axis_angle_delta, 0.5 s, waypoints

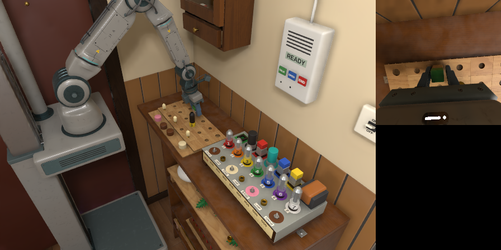R 544 -6 31, 21 0 -98, 2 -100 0, 36. Base. Camera 39 -954 776, 34 72 -61, 88 -46 -5

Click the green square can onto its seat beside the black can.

position: 0.0 0.0 0.5; gripper: 0.0
base: 0.0 0.0 0.0
